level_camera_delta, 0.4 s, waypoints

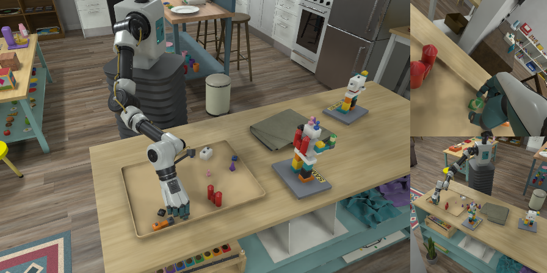R -86 804 608, 0 100 0, 47 0 -88, 20, tips 15 22 124, 15 71 126, 6 43 74, -10 40 66, -21 39 59. Base. Camera 833, 0 62 79, 100 1 0

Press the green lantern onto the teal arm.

R501500500500499500491t500506500i500494500m500500500r500500500l500500500 B500500500
